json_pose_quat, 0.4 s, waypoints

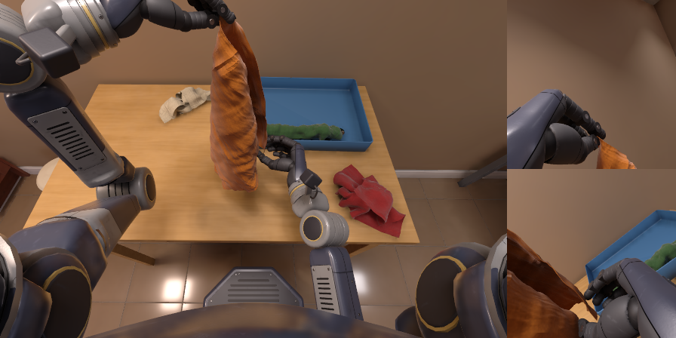R 420 -26 1071, 55 79 -26, 82 -57 1, 26, tips 15 27 124, 21 67 126, 4 67 126, -13 68 122, -27 70 109. L 427 45 1362, 33 -74 -58, -53 37 -76, 0, tips 15 -48 123, 25 -51 126, 3 -46 124, -12 -46 122, -28 -49 110. Base. Head 0 60. Camera 99 1 1522, 50 0 -87, 0 -100 0
{"right": {"position": [0.420, -0.026, 1.071], "rotation": [0.280, -0.702, -0.370, -0.541], "gripper": 0.026, "thumb": [0.015, 0.027, 0.124], "index": [0.021, 0.067, 0.126], "middle": [0.004, 0.067, 0.126], "ring": [-0.013, 0.068, 0.122], "little": [-0.027, 0.070, 0.109]}, "left": {"position": [0.427, 0.045, 1.362], "rotation": [0.015, -0.329, 0.827, -0.456], "gripper": 0.000, "thumb": [0.015, -0.048, 0.123], "index": [0.025, -0.051, 0.126], "middle": [0.003, -0.046, 0.124], "ring": [-0.012, -0.046, 0.122], "little": [-0.028, -0.049, 0.110]}, "base": [0.000, 0.000, 0.000], "head": [0.000, 1.045]}

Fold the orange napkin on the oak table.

{"right": {"position": [0.419, -0.027, 1.071], "thumb": [0.015, 0.026, 0.125]}, "left": {"position": [0.427, 0.044, 1.362], "thumb": [0.018, -0.072, 0.110], "index": [0.019, -0.034, 0.119], "middle": [0.005, -0.039, 0.121], "ring": [-0.012, -0.047, 0.122]}}
